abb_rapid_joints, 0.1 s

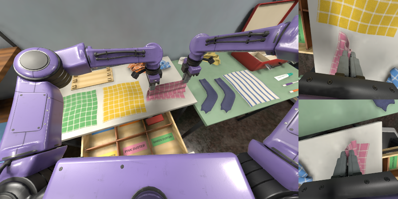R joints 143 26 25 97 -21 -71 -53, 526 -231 205, 0 0 -100, -98 -22 0, 8. L joints 110 12 74 87 -40 -96 23, 478 -29 201, 0 0 -100, 98 22 0, 7. Torso joints 690. Base. Camera 119 -2 650, 53 -2 -85, -3 -100 0
T_ROB_R: MoveAbsJ [142.7,26.0,24.7,97.3,-21.3,-71.1,-53.3], vmax, fine, tool0;
T_ROB_R: g_MoveTo 8.4;
T_ROB_L: MoveAbsJ [110.2,11.6,74.4,87.3,-40.4,-96.1,22.8], vmax, fine, tool0;
T_ROB_L: g_MoveTo 7.2;
Set_torso [690.5];
Set_base [0.0,0.0,0.0];

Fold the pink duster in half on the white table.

T_ROB_R: MoveAbsJ [137.6,24.4,25.6,92.9,-22.0,-69.6,-55.0], vmax, fine, tool0;
T_ROB_R: g_MoveTo 7.0;
T_ROB_L: MoveAbsJ [107.8,10.7,73.1,84.1,-42.6,-94.8,20.8], vmax, fine, tool0;
T_ROB_L: g_MoveTo 4.4;
Set_base [0.1,0.0,0.0];
